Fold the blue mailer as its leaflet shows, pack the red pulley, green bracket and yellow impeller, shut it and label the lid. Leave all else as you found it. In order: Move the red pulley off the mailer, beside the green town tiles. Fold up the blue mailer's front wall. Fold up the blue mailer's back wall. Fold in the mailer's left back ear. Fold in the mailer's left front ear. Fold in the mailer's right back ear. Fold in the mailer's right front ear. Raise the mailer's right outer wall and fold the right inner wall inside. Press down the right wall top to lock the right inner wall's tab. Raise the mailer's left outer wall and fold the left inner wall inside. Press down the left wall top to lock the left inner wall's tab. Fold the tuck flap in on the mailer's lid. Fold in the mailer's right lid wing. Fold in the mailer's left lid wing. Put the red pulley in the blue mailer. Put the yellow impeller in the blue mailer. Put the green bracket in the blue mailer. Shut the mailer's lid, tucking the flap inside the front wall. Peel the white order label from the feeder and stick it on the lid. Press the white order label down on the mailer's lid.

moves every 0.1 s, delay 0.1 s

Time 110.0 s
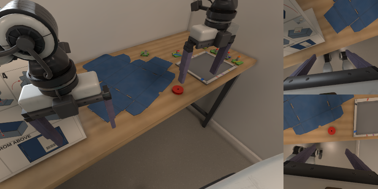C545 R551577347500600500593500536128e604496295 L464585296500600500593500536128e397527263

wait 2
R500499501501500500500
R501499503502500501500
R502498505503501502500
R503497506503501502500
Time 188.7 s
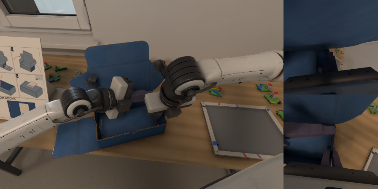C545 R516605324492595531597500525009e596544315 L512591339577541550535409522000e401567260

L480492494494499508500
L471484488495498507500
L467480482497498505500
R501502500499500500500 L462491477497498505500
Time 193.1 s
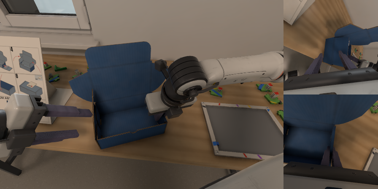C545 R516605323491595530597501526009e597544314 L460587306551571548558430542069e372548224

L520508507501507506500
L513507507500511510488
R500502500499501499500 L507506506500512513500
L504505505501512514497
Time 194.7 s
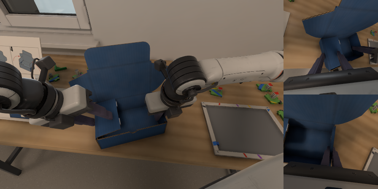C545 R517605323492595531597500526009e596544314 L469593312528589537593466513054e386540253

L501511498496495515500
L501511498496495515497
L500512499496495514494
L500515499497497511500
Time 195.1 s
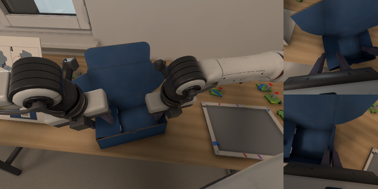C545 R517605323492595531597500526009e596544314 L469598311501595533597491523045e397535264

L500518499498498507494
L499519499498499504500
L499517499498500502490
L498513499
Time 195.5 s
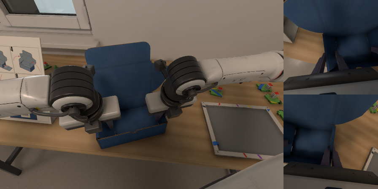C545 R517605323492595531597499526009e596544314 L468604311491595530597501526032e402536267

L499508499500500499490
L497505498500500499488
L496504498499501500490
L495504498499501501490
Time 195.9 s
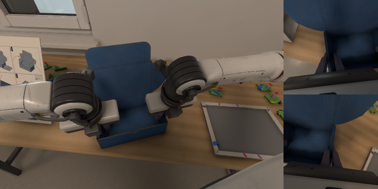C545 R517605323492595531597499526009e596544314 L467605310493595531597499526023e400537266

L494504498499500501490
L494504498499500501490
L496504498498500502491
L498504499498501502492
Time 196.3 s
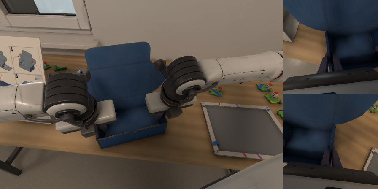C545 R517605323492595531597500525009e596544314 L465605310493595531597499526013e399537265

L499504499499501502494
L500504500499500500495
hold
hold
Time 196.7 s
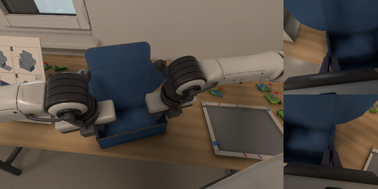C545 R517605323492595531597500526009e596544314 L465605310492595530597500526008e399537265

R500500501500500500500
hold
hold
hold
R500500500500500500521 L500504499499501500508
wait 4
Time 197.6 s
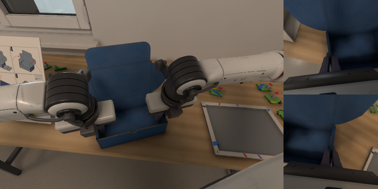C545 R517605323492595530597500526017e596544314 L465605310492595530597500525009e399537265

L501504500500500500508
hold
R500486496499500500500
R501469490499500500497 L500503499499500499500
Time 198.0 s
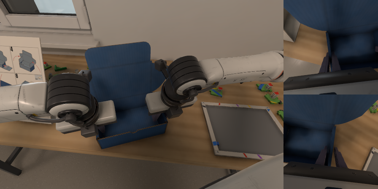C545 R517605323492595530597500525030e596543314 L465605310491595531597501526009e400537266

R500462488
R497465489499500502500
R491476494497501507500
R485488498495502513497
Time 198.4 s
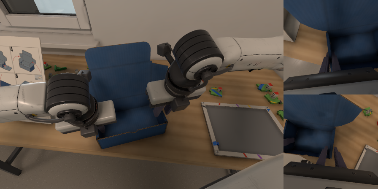C545 R516589318489595529597503526027e596537315 L465605310492595531597500526009e399537265

R480496501493502517500
R477499503493502518497
R477499503493502518500
R477499503493502518497
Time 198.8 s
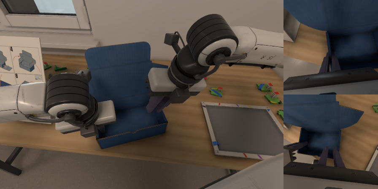C545 R507587319467592521594529521021e604541310 L465605310492595531597500526009e399537265

R477498503493503519500
R476498503494503518497
R477498503494502518500
R477498503493502518497
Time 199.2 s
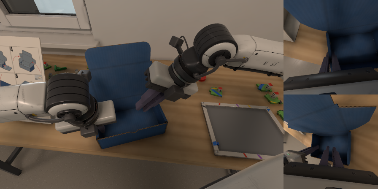C545 R497586320444582514583554513015e609545305 L465605310492595530597500526009e399537265

R478497504493502518500
R477496503494502518497
R477497503494503519500e506507493
R478497503493503518497
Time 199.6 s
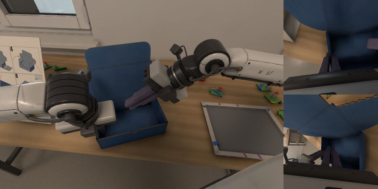C545 R487585321424565509565576504008e612549302 L465605310492595530597500526009e399537265

R476498504494502515500
R472499504496501511500
R469502503498501506500
R466505503
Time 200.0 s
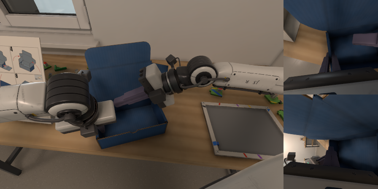C545 R476585323413549506549587497000e607554305 L465605310491595530597500526009e399537265

R465506504
R466505504
R477503502
R491501501
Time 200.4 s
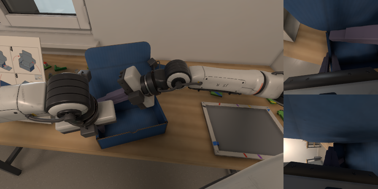C545 R461587324413549506548587496000e594560312 L465605310492595530597500526009e399537265

hold
hold
R501507500
R502513500
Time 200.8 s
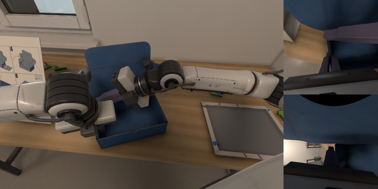C545 R460587325413548507548587496000e594560312 L465605310492595530597500526009e399537265

R503515500
R503514501
R504517501
R505521501
